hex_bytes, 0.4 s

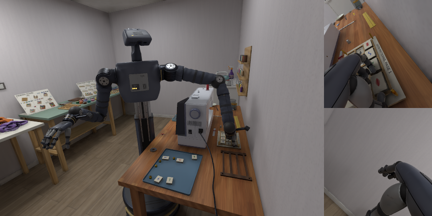R -529 377 674, -5 85 -53, -7 -53 -85, 96, tips 15 -12 123, 21 106 124, 4 106 125, -13 107 122, -28 104 102. L 486 628 1008, 19 98 1, -35 7 -93, 30, tips 15 -16 108, 16 -78 108, 6 -45 63, -10 -43 56, -22 -41 51. Base. Camera 644, -2 30 95, 100 7 0

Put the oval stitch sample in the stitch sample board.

8008008008008008000008008008008008008008008008008008008008008008008257F77277BB7D3815AAB8008008008027F0806800800800800800800800800800800800800
